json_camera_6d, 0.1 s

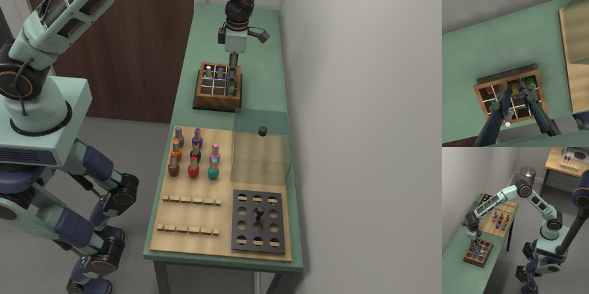R 34 -224 1118, -6 65 76, -5 76 -65, 27. Camera 779, 7 -65 -76
{"arm": {"position": [0.034, -0.224, 1.118], "rotation": [0.997, 0.081, 0.011, -0.054, 0.756, -0.652], "gripper": 0.027}}

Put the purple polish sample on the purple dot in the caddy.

{"arm": {"position": [0.035, -0.224, 1.117], "rotation": [0.997, 0.079, 0.010, -0.054, 0.757, -0.652], "gripper": 0.027}}
